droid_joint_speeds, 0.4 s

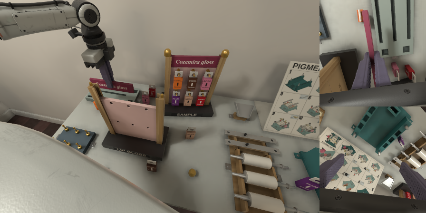R joints 105 71 -80 75 99 -97 -39, 509 -480 329, 28 19 -94, -70 71 -7, 128. L joints 112 71 -115 93 97 -84 -54, 453 437 168, 1 -1 -100, 97 26 1, 9. Torso joints 390. Base. Head 28 49. Camera 139 37 556, 58 31 -75, 47 -88 0

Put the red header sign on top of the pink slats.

[-0.01, 0.00, 0.00, 0.00, 0.00, 0.01, 0.00, 0.00, 0.30, -0.24, 0.18, 0.28, 0.27, -0.31, 0.54, 1.00, 0.003, 0.000, 0.000, 0.000, 0.00, 0.00]
